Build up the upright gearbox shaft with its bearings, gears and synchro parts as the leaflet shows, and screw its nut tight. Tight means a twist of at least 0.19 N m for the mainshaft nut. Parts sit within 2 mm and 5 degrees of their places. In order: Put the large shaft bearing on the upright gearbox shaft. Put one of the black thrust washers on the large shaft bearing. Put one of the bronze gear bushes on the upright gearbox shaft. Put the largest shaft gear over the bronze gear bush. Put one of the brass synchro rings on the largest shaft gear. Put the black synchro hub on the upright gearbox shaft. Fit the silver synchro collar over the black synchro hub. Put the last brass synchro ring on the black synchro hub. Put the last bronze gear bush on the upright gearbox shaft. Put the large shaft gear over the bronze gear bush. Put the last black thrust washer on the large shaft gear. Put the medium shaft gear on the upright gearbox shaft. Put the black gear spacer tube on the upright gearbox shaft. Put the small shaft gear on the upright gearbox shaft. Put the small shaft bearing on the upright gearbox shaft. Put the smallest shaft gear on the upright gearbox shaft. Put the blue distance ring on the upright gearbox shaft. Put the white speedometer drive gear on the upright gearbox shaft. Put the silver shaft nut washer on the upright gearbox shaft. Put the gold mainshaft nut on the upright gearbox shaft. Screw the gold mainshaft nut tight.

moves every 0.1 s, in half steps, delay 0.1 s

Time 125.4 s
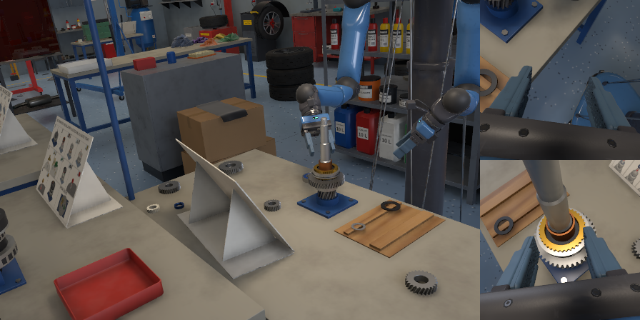C522 R552630574509565425401500488057e595607679 L613638578438573529542500591068e691611628

R515502549508476501500
R521512539510472502500
R524518531510470502500
R523524524509470504500
R521528517509474504500
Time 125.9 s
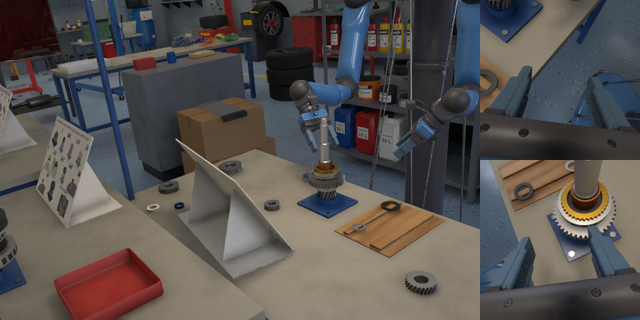C522 R557632585524570433406500466068e595608682 L613638578438573529542500591068e691611628

R515522510507480503500
R510516508506486502500
R506508507
hold
R500500500
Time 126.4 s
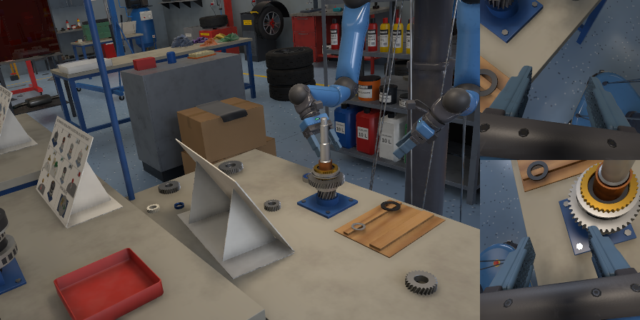C522 R561637588532575442413500451068e594607681 L613638578438573529542500591068e691611628

hold
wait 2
B502498496
B506491486
B513481472
B519472458
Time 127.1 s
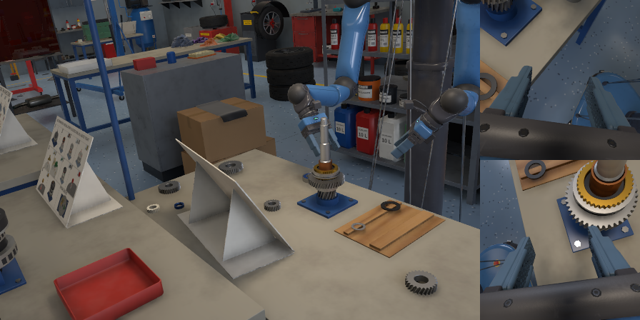C522 R558637590531575441412500453068e592607683 L610638579438573530543500590068e688611628

B524464446
B528458437
B530455432
B530454431
B528455433
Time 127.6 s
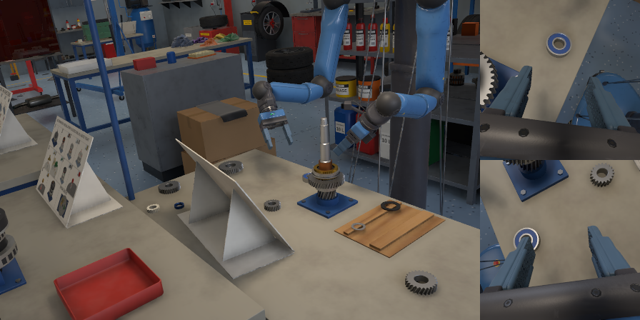C522 R517638621518575436404500473068e571607704 L566638599446573542562500579068e653611630

B526459438
B523465447
B518473458
B512482472
B506492487
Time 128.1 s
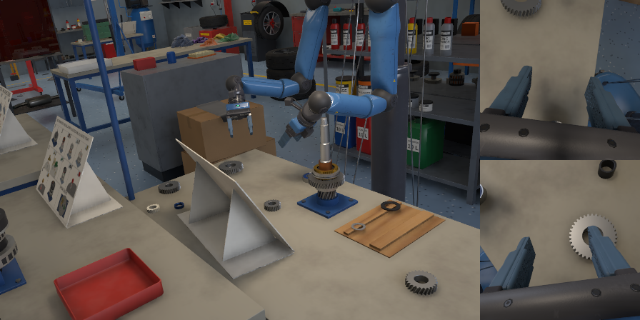C522 R484638662504574433400501495068e555607730 L527638630457573553577500563068e619611640

hold
hold
hold
hold
hold
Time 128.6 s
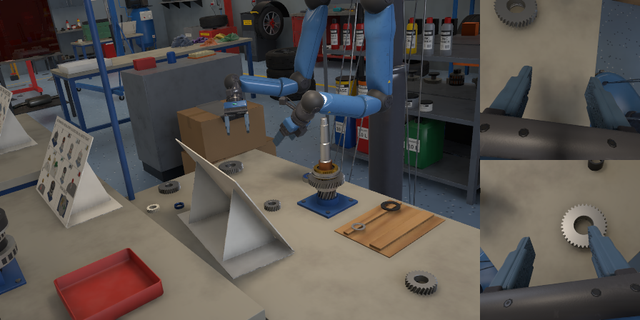C522 R482637665502575434400500497068e554607733 L524638632458573554579500562068e616611642

hold
hold
hold
hold
R490508503502496501500 L477506504498506499500
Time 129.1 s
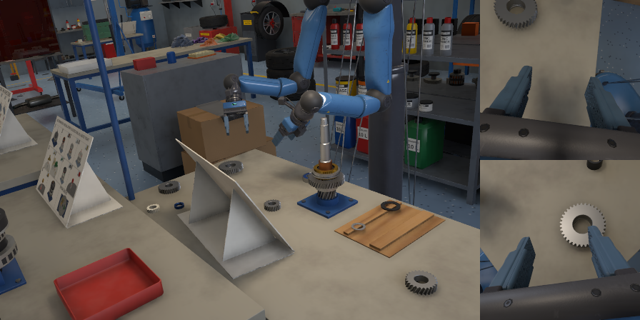C522 R482637666502575434400500497068e554607733 L524638633458573554579500562068e616611642

R478518506504492500500 L450512506497514497500
R467524508504488500500 L426518507493518495500
R460532508506484500500 L412524506493522495500
R460538508508480501500 L406526504493522495500
R461540506507480503500 L405528501493520497500
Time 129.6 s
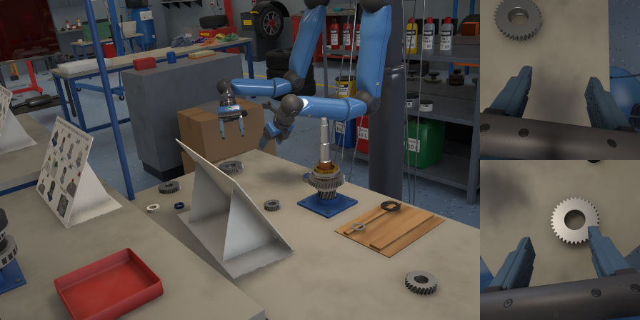C522 R475643667508577437401500488068e546604731 L509642635468576556586500551068e600610634

R466540504506482502500 L404532503494518500500
R474542500506484502500 L406536504494516500500
R485540494504488501500 L415542507494514498500
R493538491502492501500 L425546509496512499500
R497530490 L449542510496508500500
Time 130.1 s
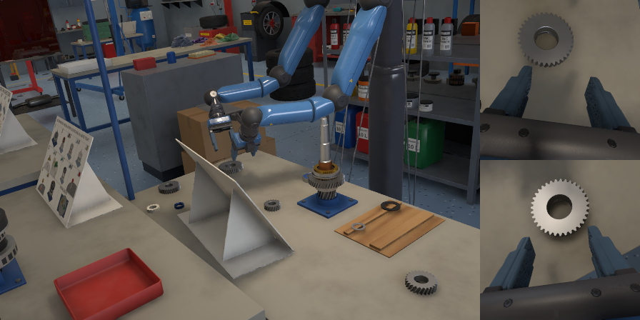C522 R467654668517580443404500471068e532596726 L483652636480580557594499535068e571600627

R501520492502500501500 L474534511497504501500
L491520507
R503500499
hold
hold
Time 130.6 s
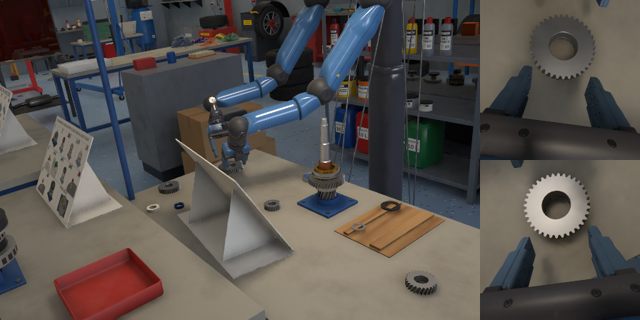C522 R467659666518581444405500470068e530595725 L475660639482580557595500530068e561594626

R499520497 L501520498
R499538497 L501538498
R499540497 L500540500
R500534500 L500534500
R501526498 L499524502
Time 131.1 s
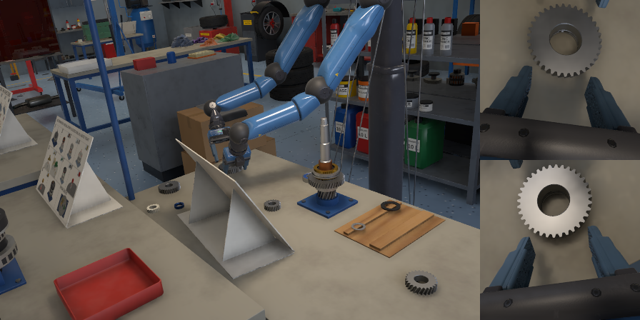C522 R467666665518581444405501470068e527593724 L475666639482580557595500531068e559592625

R501516496 L500516506
R506508491 L497508512
R506502485 L496500516
R505498483 L494498515
R505498483 L493500517
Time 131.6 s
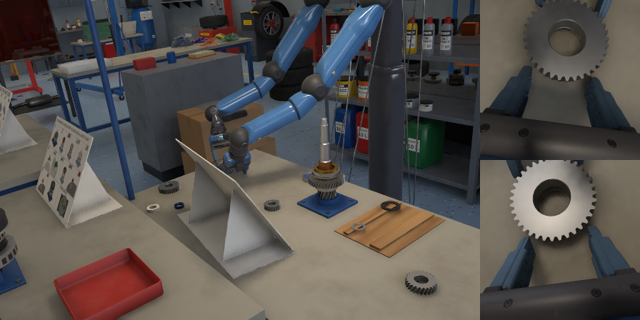C522 R467670664518581444405500470068e526591722 L475670641482581556595500531068e556590626

R507498477 L493500523
R508498473498498499500 L493500527502500501500
R510500474
R510500474
R510500474494500498494 L494500526504502501493
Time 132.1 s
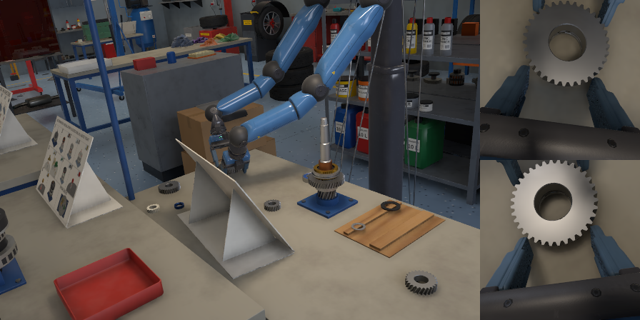C522 R467670663518582446405500470074e526590721 L474670642482582554595500532074e556590626

L494500526504502501504
hold
hold
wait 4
R510478476 L494480526
R510456476 L494456526
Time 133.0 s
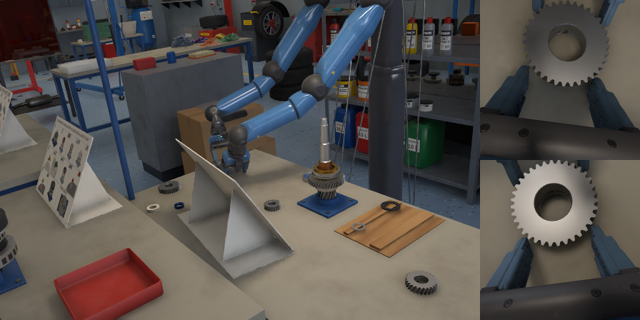C522 R467670662518582446405500469074e525590721 L474670642482582554595500531074e556590627

R507432473494500500500 L491432522
R505420472 L491420522
R500412472 L487414521
R497414471 L484414519
R495414470 L480416518
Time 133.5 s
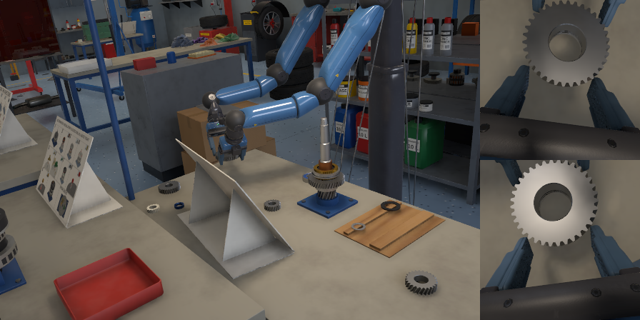C522 R466654662517583447405500470074e530594722 L473654641482583553595500532074e561594628

R493414469 L478416517
R494414467 L480416518
R495414468 L481414516
R495414468 L483414517507502503500
R497416471 L482418519
